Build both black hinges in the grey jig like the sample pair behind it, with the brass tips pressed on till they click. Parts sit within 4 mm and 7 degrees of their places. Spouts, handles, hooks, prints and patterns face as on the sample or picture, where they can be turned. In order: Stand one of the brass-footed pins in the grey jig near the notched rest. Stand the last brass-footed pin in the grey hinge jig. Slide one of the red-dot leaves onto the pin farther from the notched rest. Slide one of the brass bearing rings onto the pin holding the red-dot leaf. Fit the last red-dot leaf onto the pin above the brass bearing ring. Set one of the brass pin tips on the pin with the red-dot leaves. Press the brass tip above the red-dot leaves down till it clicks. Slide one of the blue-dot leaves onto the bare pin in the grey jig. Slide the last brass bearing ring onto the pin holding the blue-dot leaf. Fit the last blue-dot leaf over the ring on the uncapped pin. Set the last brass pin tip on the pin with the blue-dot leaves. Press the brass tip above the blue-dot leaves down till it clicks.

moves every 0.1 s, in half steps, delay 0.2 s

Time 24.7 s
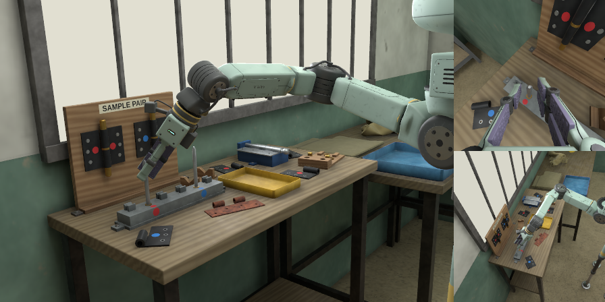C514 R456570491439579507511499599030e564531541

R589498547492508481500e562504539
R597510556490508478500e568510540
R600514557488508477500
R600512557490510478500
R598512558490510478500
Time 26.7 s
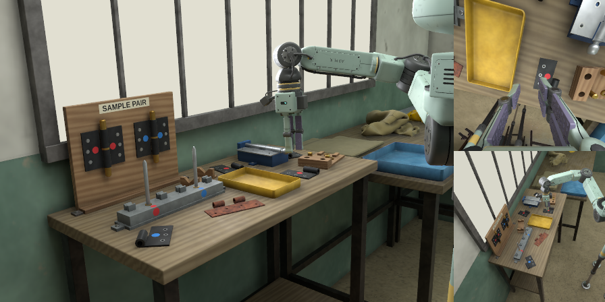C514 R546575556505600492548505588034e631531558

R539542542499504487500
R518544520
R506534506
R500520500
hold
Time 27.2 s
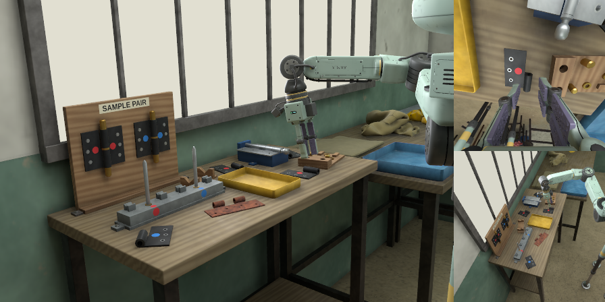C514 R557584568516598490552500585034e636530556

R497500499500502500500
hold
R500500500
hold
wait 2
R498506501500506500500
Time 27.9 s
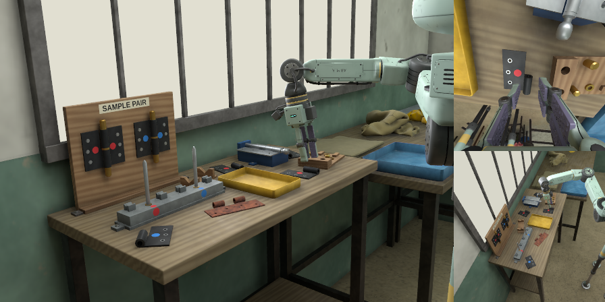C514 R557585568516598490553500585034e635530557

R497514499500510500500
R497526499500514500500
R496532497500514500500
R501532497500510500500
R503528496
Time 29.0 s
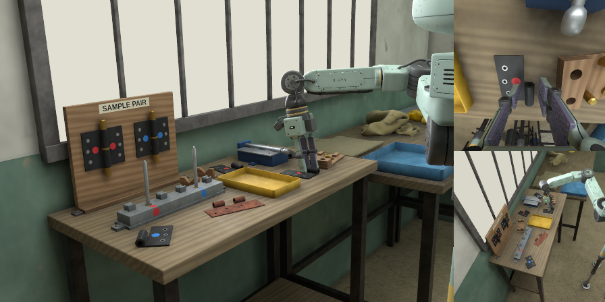C514 R557594567515598488561500579034e636534557

hold
hold
hold
hold
hold
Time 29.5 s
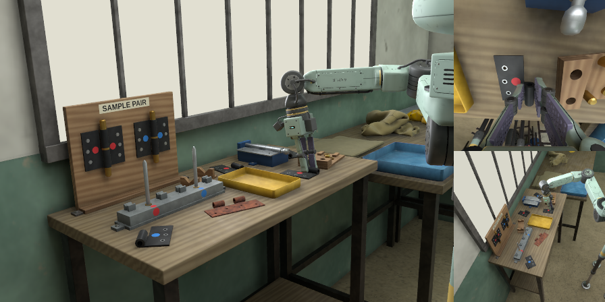C514 R557594567515598488562500579019e636534557

hold
hold
hold
hold
R500484500
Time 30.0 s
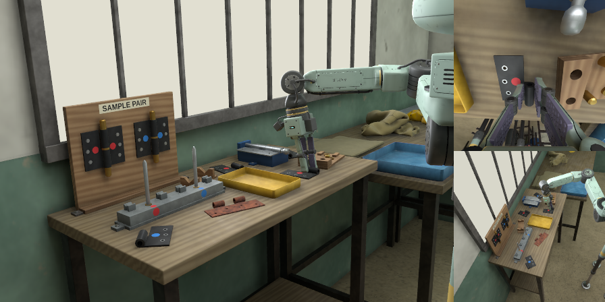C514 R557594567515598488562500579019e636534557

R497464499501500502500
R485440490507500508500
R472424479512500514500
R456414465518500520500
R444416456521502525500
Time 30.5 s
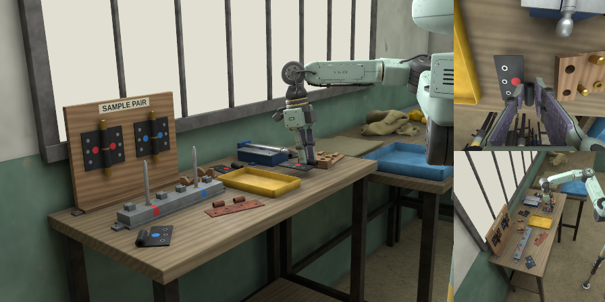C514 R555585566512599491562500579019e636530556

R434428450523502529500e490468490
R425438443525502529500e477496504
R421450439524500528500e465500508
R417458436524500530500e455502509
R413464433524502530500e446502509
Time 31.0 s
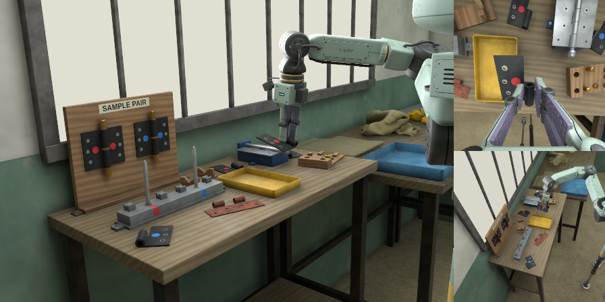C514 R538566553489599513563497578019e635522554

R412470432524502530500e437496505
R412474432523500529500e423502506
R412476432523500529500e414502501
R411478430524500530500e403510498
R412478432524500530500e401498486
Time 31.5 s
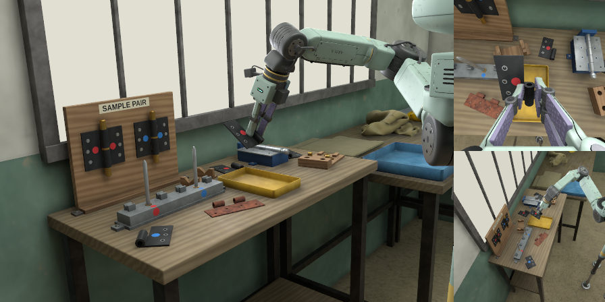C514 R515558536465587533564497576019e619521555

R412478432523500529500e396500482
R413478429523500529500e392500473
R414480431523500529500e399492462
R412480432525500529500e401478449
R411480430525500529500e398492447
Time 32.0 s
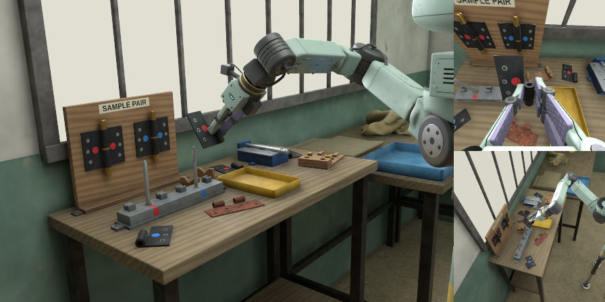C514 R492552517445567550566498575019e592521552

R414484431524500530500e397512445
R415492432523500529500e402514437
R415498432523500529500
R423506439522500527500
R436514450519500522500
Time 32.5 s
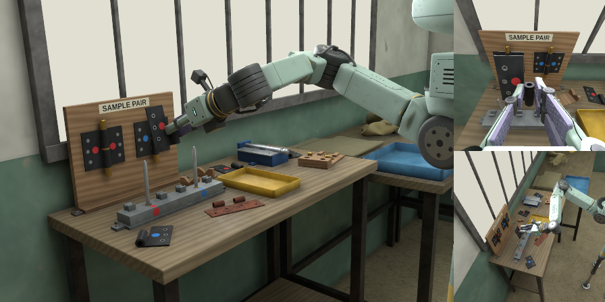C514 R469549499431539562567499575019e565521537

R455514468513500516500e460498451
R471508480510500510500e476492465
R486502492e490492482
Re498498496
hold
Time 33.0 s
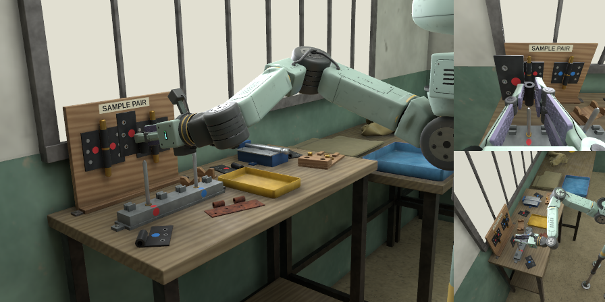C514 R456551488427519565567500575019e550521523

hold
hold
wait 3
R501510502
R501522502497500499500
R501528502
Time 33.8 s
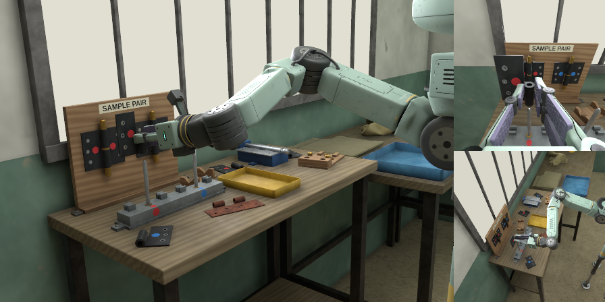C514 R456552489427519566567500574019e550521522

R500522500
R502524499
R500534500
R500552500
R499566498
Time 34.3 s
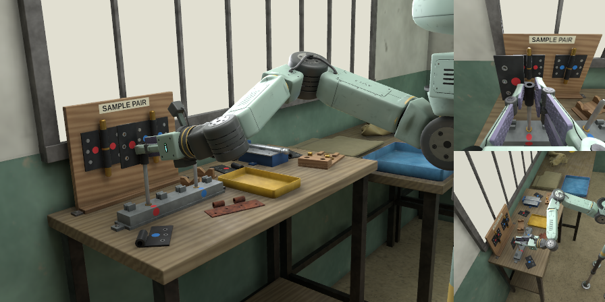C514 R456559489427520565567500574019e549524523

R499570498e484526491
R500568500e486506483
R500554500e489502483
R501540502
R500530500
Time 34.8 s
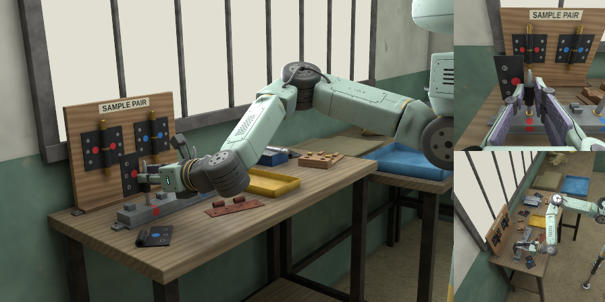C514 R456576489427520565567500574019e545530521

R500524500
hold
R500502500
hold
hold
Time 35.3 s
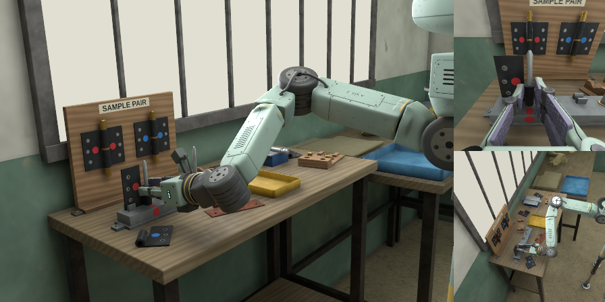C514 R456582489427520565567500575019e543533520

R500500500500500500511
hold
hold
hold
hold
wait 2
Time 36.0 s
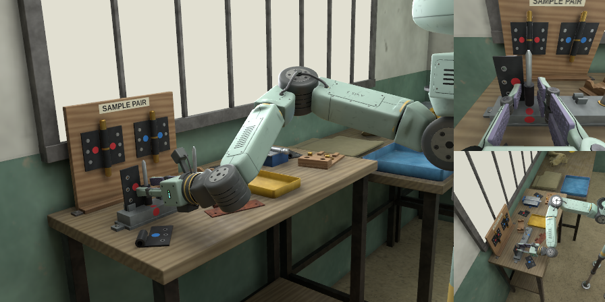C514 R456582489427520565567500575030e544533520

hold
R513498491e499482489
R529492482501500497500e500474488
R548480487503498489500
R564472504505496479500
R577462524506494469500
R579460536506494465500
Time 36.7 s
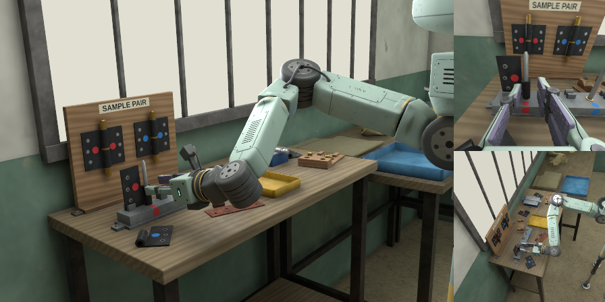C514 R463579486427523565566496575030e544529519

R579462544505492463500e579470569
R578466546507490462500e583492576
R578474551507488462500e586508578
R574478553506486465500e591510571
R573484558506486465500e599504564
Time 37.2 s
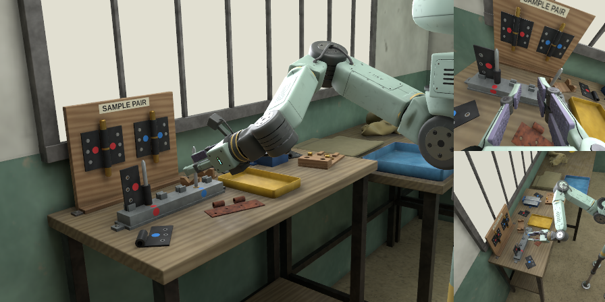C514 R484570496433542561554472579030e563519534

R573490563505484463500e604514561
R571494566503484464500e606530560
R571498571503482464500e612530550
R569502572504480466500
R569504572502480467500
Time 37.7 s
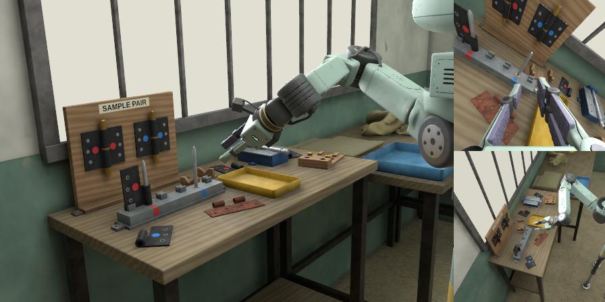C514 R503567512441560553531456584030e589523551

R566506571501480468500
R568508574501478468500
R567508573502478470500
R564508572500476470500
R565508574499476469500
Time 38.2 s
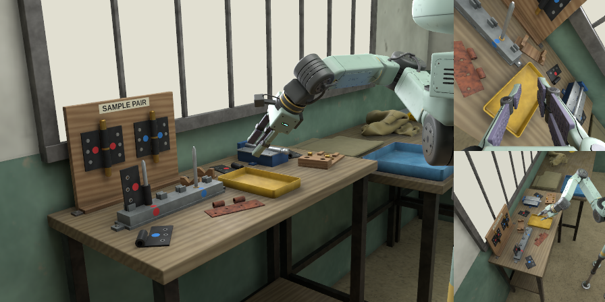C514 R521568531451576543499450587030e620528558

R569508576497474470500e589514483
R567508573498474471500
R567508573496472472500
R567508573496472472500
R570508573495472473500
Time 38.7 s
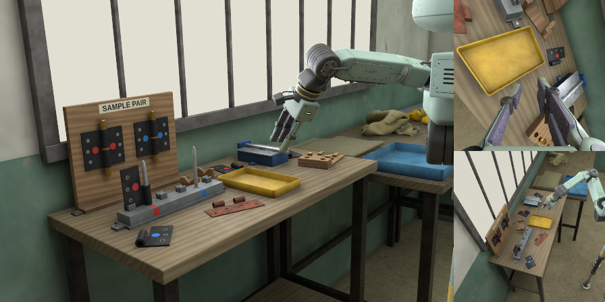C514 R539570549464587532467456583030e644533555

R570508573495470473500
R567506573493470474500
R567506573493470474500
R566508571492470477500
R567508573490470478500
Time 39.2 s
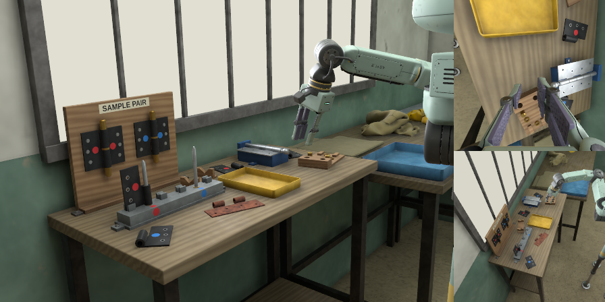C514 R557572569478596518438472573030e656538551

R567508573490470478500e504490495
R567506573490468478500e501472493
R565510569489470481500e498464492
R553526555490476485500e497472495
R538542541494482489500e497492499
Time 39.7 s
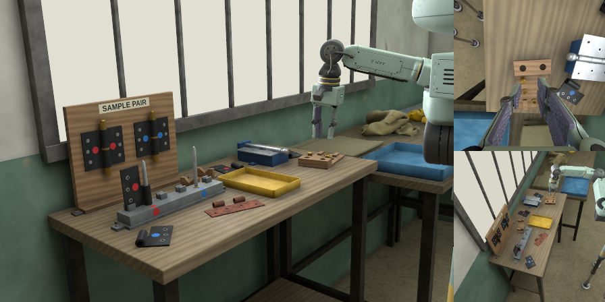C514 R574574587494600505416492554030e658537550

R518544520497490495500
R504534507
R498518501
hold
hold
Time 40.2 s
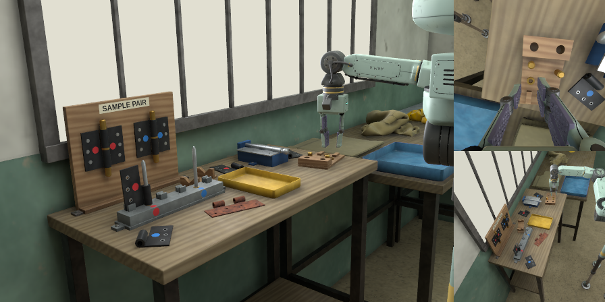C514 R581583595500600499411500545030e658536550

hold
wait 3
R497514499
R497526499
R498534501
R498534501
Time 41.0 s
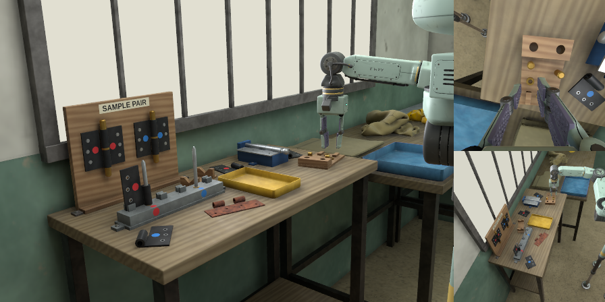C514 R581584595500600500411500545030e658536550

R498530501
R500524500
R500514500
R500504500
hold
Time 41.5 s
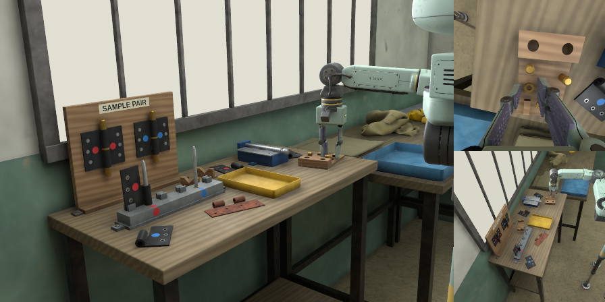C514 R580592595500600500411500545030e659540550

R500500500502500499470
hold
R500500500500500500500
hold
hold
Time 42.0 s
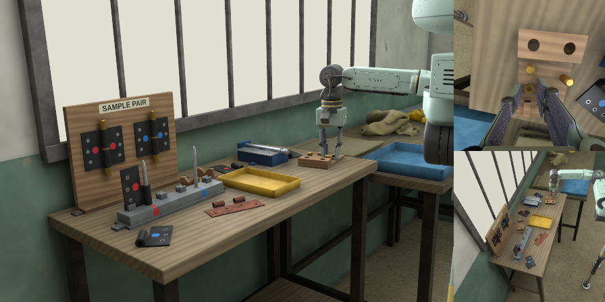C514 R580593595500600501411500545024e659540550

hold
hold
hold
hold
hold
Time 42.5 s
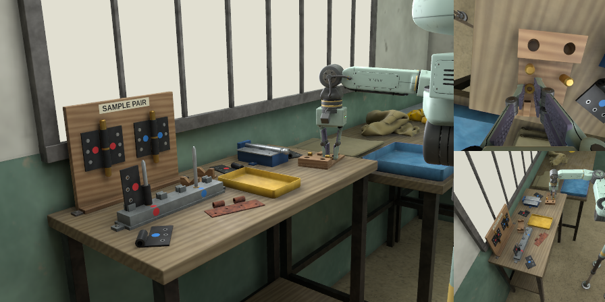C514 R580593595500600500411500545017e659540550

R500484500
R499464498
R490446490500502500500
R474438478500504500500
R451444461500508500500
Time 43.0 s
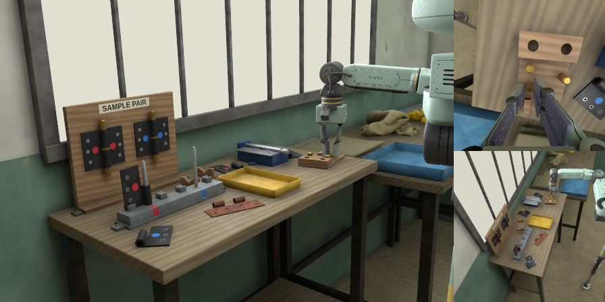C514 R580589595500600500411500545016e659539550

R430456443500512500500
R421466434500514500500
R417464432500514500500
R421464434498512501500
R421466434498512501500
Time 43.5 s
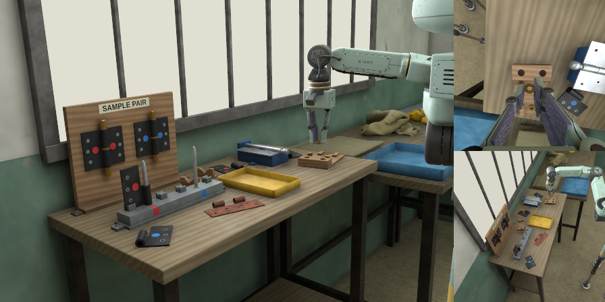C514 R567576583500600501415500552016e650530552

R419466435498514501500
R417464432500514500500
R420464432500512500500
R421466434501512502500
R418468433499514503500
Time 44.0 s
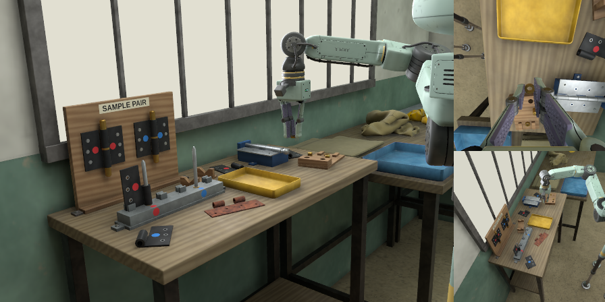C514 R545567566501600500422500562016e633522554

R417472432498514501500e417488498
R418476433500514500500e413502500
R418480433500514500500e412498493
R418484433501512502500
R416486430501512502500
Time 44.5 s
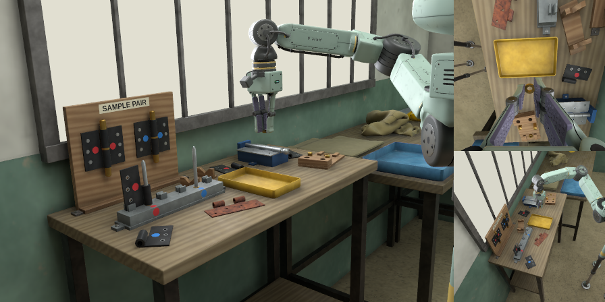C514 R524559548501600500430500571016e612517553

R415490428500514500500
R417494432498514501500
R413498429499514503500e404516470
R415502432501512502500e408524469
R417506432501512502500
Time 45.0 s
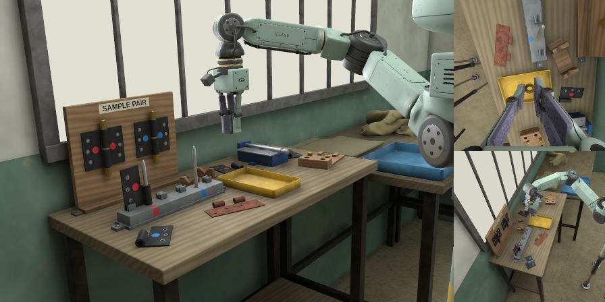C514 R502556530501600500439501579016e588513546

R417504432501514502500
R416502430501514502500
R414504431501512502500
R414504431501512502500
R418504433499512503500
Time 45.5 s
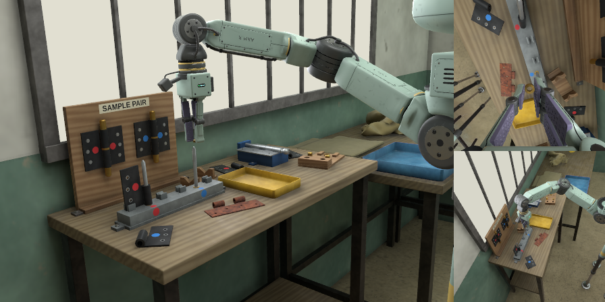C514 R479556512501600500449500586016e564517534

R425502438499512503500
R438504450501510502500
R455502463501508502500
R470502478
R484500491
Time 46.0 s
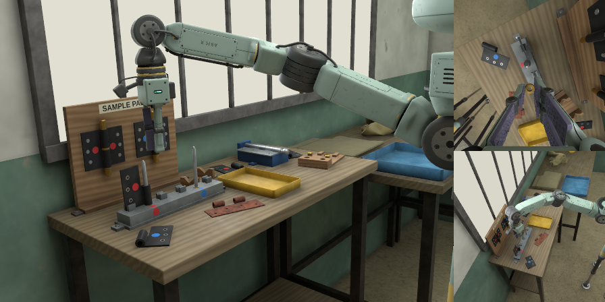C514 R459557495501600500459500591016e544520513

hold
hold
hold
hold
hold
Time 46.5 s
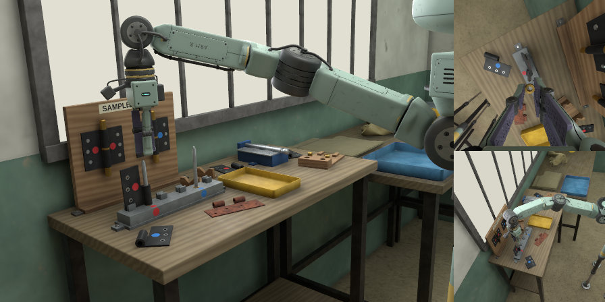C514 R455557492500600500460500592016e541521507

hold
R492506498
R485514494500502500500
R487520493
R492520498500500500500
R497522499
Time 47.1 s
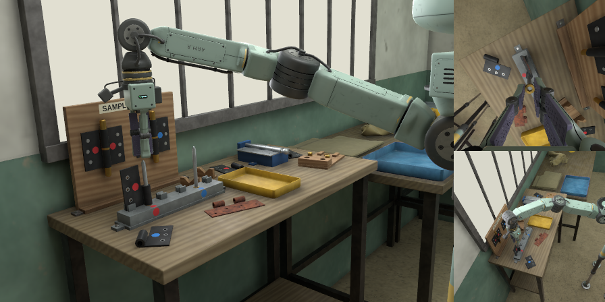C514 R453560491500600500461500592016e539522505

R500528500
R503538501
R503546501
R502546499
R503540501
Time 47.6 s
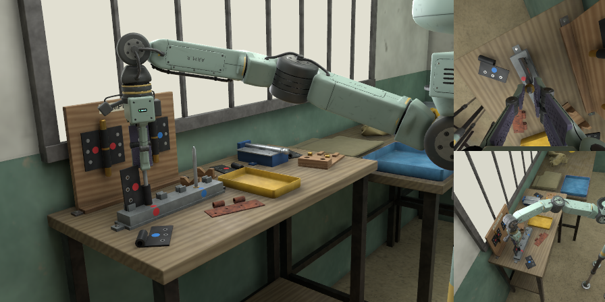C514 R453567491500600500461500592016e540525507

R502528499
R503520501
R500512500
hold
hold
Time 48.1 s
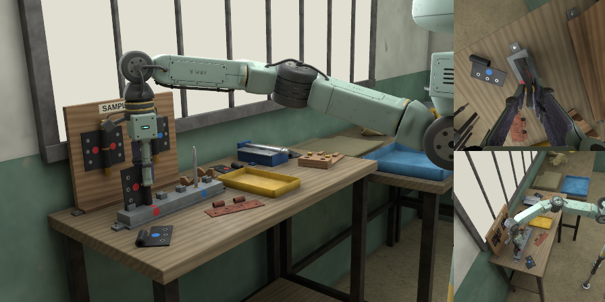C514 R454575491500600500461500592016e540528512

hold
R500502500500500500510
hold
hold
hold
hold
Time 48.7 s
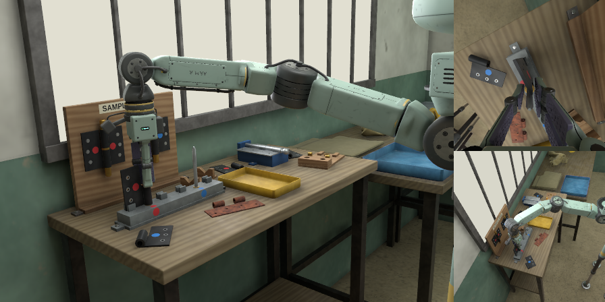C514 R453576491500600500461500592022e540529512

hold
R500482500
R500460500
R500432500
R502418504500498500507
R511416519500490500500
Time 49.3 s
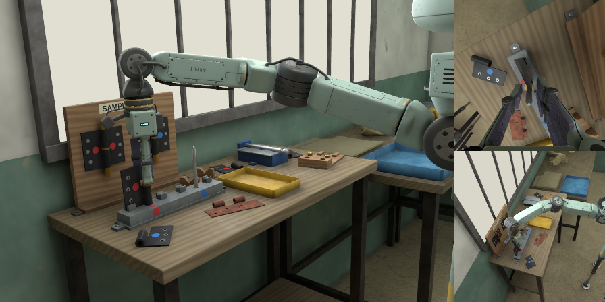C514 R453570491500600500461500592027e540526509

R520424541500480500500
R527454563503470501500
R532480576503464501500
R536504578503462501500
R537510580503462501500
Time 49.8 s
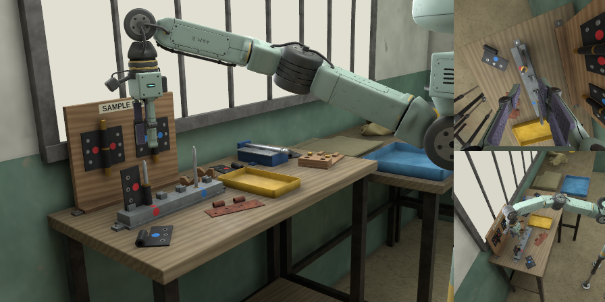C514 R457553499499600500449499586034e543519509

R535514581502460499500
R534516579502460499500
R534520579502460499500
R537520580503460501500
R537520580503460501500
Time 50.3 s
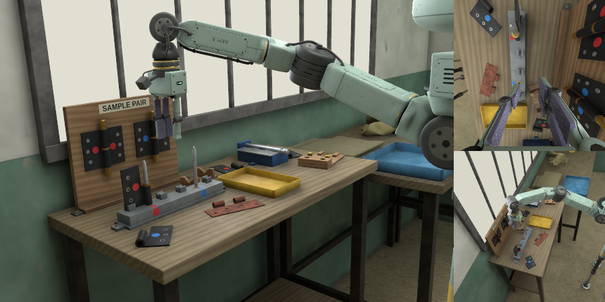C514 R466555519498600502422497563034e554519526

R536520578503462501500
R534522579504462498500
R534522579504462498500
R536522578502460499500
R535520577503462501500
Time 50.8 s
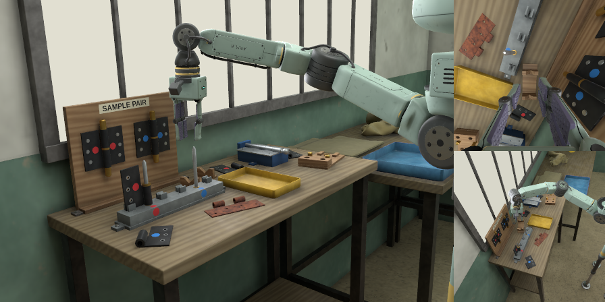C514 R476561540497600504405496532034e565522538

R535522577504462500500
R535524577504462498500
R533526578504460498500
R532526576504460498500
R534530575504462500500
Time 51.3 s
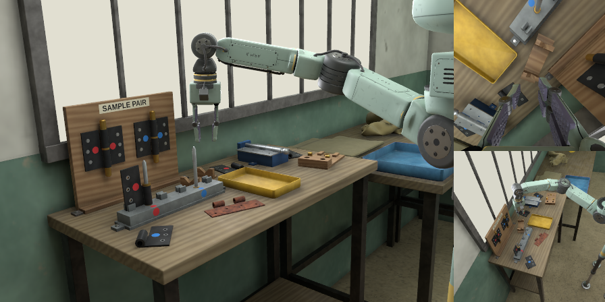C514 R485566561496600505400496497034e575526547

R534534575504462500500
R531542570504460498500
R527544563504462498500
R526546556506466499500
R521542548504470500500
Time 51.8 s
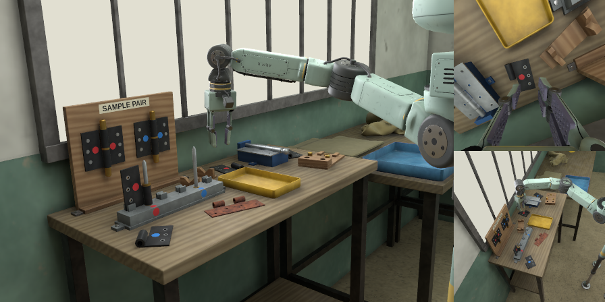C514 R494575580495600506408498462034e582532552

R516532533504478498500
R509520520502486499500
R503510510
R502502504
hold
